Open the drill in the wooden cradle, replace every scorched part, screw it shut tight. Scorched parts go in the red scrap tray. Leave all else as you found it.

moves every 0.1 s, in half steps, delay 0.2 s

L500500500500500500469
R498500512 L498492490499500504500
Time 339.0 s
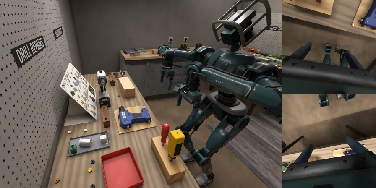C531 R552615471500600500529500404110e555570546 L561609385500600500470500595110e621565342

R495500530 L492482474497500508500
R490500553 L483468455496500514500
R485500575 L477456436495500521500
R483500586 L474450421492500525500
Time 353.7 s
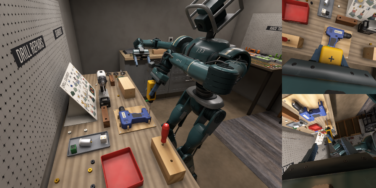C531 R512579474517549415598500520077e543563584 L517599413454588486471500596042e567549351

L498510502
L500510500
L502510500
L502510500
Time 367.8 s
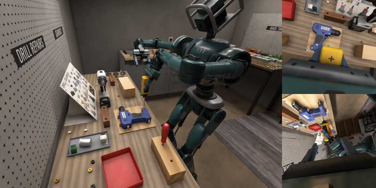C531 R513579474517549415598500520077e543563584 L510602435453587486471500596042e551549370

L498518498
L498518498
hold
hold
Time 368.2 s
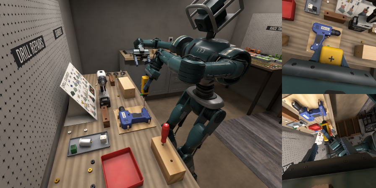C531 R513579474517549415598500520077e543563584 L510602435453587486471500596042e551549370

hold
hold
hold
L498500500
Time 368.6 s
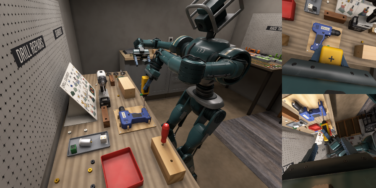C531 R513579474517549415598500520077e543563584 L510602435453587486471500596042e551549370

L498484500
L498470500
L498466498
L484480496
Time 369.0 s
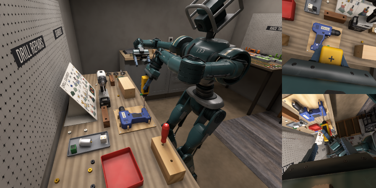C531 R512579474518549415598499520077e543563584 L509600435454588486471500596042e551548370

L461496490e500496502
L438504482e500500500
L422506478e498506502
L417506475e495510505
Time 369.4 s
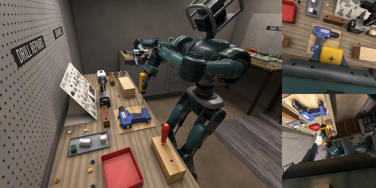C531 R512579474517549415598500520077e543563584 L504597434454588486471500596042e552547370

L418506477e492510511
L434506482e492508513
L455504487
L479500495
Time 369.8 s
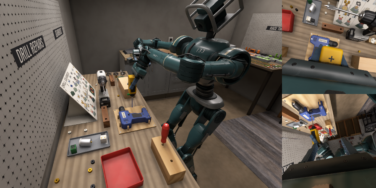C531 R512579474517549415598500520077e543563584 L486599428454588486471500596042e550549372

hold
hold
hold
L502504498
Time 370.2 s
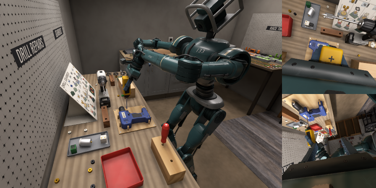C531 R512579474517549415598500520077e543563584 L482599427454588486471500596042e550550373

L502510498
L502514498502500498500
L500512500
L500512500
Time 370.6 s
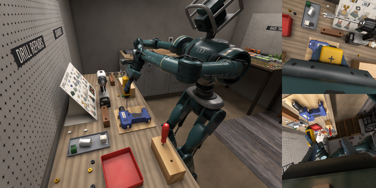C531 R512579474517549415598500520077e543563584 L482601427454588486471500596042e550551372

L500512500
L502512502
L502518502
hold
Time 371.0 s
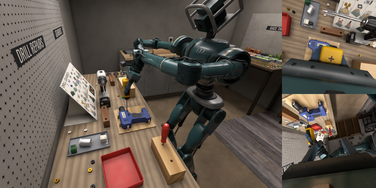C531 R513579474517549415598500520077e543563584 L482603426454588486471500596042e550552372

L500518500
hold
hold
hold
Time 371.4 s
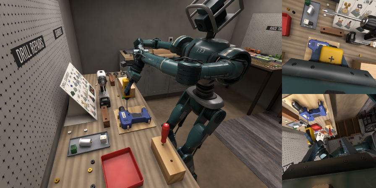C531 R513579474517549415598500520077e543563584 L482603427454588486471500596042e550552372

hold
hold
hold
hold
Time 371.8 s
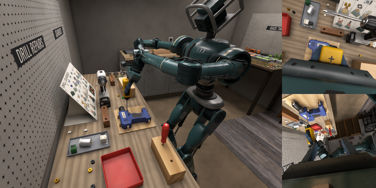C531 R513579474517549415598500520077e543563584 L482603427454588486471500596042e550552372

hold
hold
hold
hold
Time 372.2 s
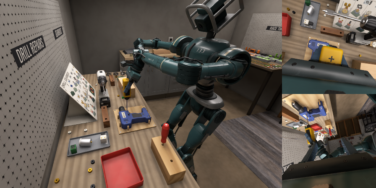C531 R513579474517549415598500520077e543563584 L482603427454588486471500596042e550552372

L500518500
hold
hold
hold
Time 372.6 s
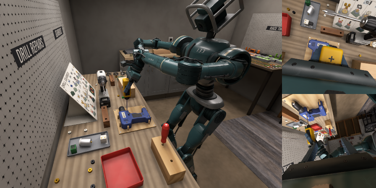C531 R513579474517549415598500520077e543563584 L482603427454588486471500596042e550552372

L500518500
hold
hold
hold
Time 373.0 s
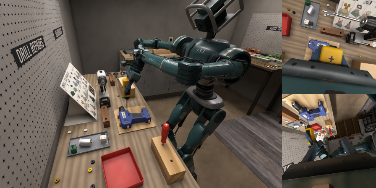C531 R513579474517549415598500520077e543563584 L482602427454588486471500596042e550552372

L498518500
hold
hold
hold
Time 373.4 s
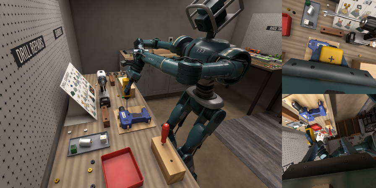C531 R513579474517549415598500520077e543563584 L482602427454588486471500596042e550552373

L500518500
hold
hold
hold
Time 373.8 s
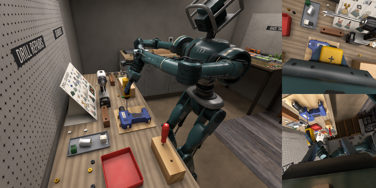C531 R513579474517549415598500520077e543563584 L482602427454588486471500596042e550552373

hold
hold
hold
L500514500
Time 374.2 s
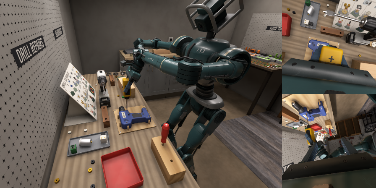C531 R513579474517549415598500520077e543563584 L482602427454588486471500596042e550552372

L500500500
L500484500
L500470500
L500466498
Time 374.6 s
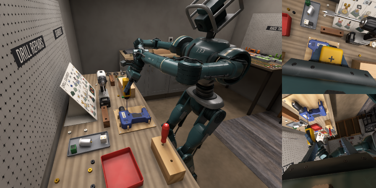C531 R512579474517549415598500520077e543563584 L482602427454588486471500596042e550551372

L503480482
L502494462e516494472
L503504440e527494458
L506506424
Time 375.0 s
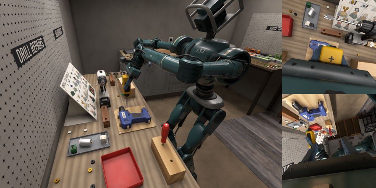C531 R512579474517549415598500520077e543563584 L482597424455588487471500596042e552549370

L507506416
L506506420
L504506436498498500500
L502504458
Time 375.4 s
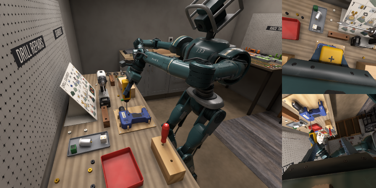C531 R512579474517549415598500520077e543563584 L483598407455588487471499596042e560550358

L501502480
hold
L502498500
hold
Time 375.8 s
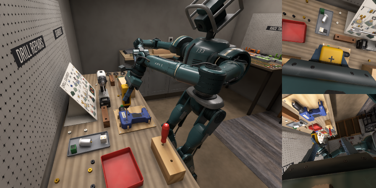C531 R512579474517549415598500520077e543563584 L484599399455588486470500596042e562551355

hold
L502500500500502502500
L502504498
L502510498
L502510500
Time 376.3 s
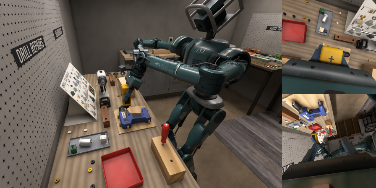C531 R512579474517549415598500520077e543563584 L484600400454588486471500596042e563552354

L500510500
L500508500
L500510500
L500510502
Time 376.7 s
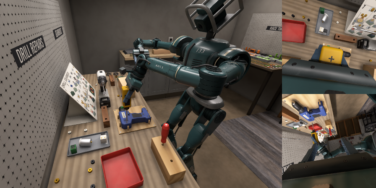C531 R512579474517549415598500520077e543563584 L484602399454588486471500596042e563553354

L500512500
L500516500
hold
hold
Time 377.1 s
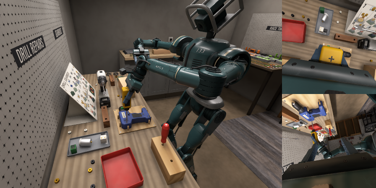C531 R513579474517549415598500520077e543563584 L484603399454588486471500596042e563553354

hold
hold
hold
hold
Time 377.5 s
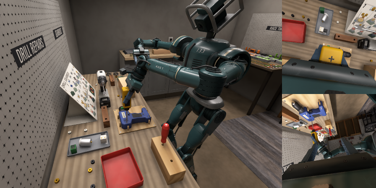C531 R513579474517549415598500520077e543563584 L484603399454587486471500596042e563553354

hold
hold
hold
hold
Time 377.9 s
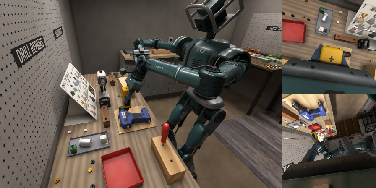C531 R513579474517549415598500520077e543563584 L484603400454587486471500596042e563553354

hold
hold
hold
hold
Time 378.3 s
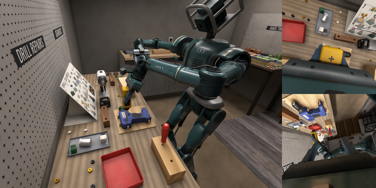C531 R513579474517549415598500520077e543563584 L484602400454587486471500596042e563553354

hold
hold
hold
L498518500
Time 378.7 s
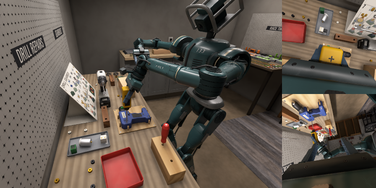C531 R513579474517549415598500520077e543563584 L484602400454587486471500596042e563553354

hold
hold
hold
hold
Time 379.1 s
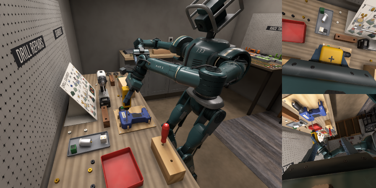C531 R513579474517549415598500520077e543563584 L484602400454587486471501596042e563553355

hold
hold
L500518498
hold
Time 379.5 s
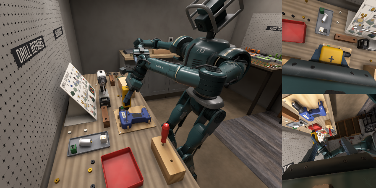C531 R513579474517549415598500520077e543563584 L484602400454587486471501596042e563553355

hold
hold
hold
hold
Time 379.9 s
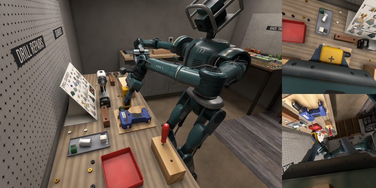C531 R513579474517549415598500520077e543563584 L484602399453587486471500596042e563553354

hold
hold
hold
hold
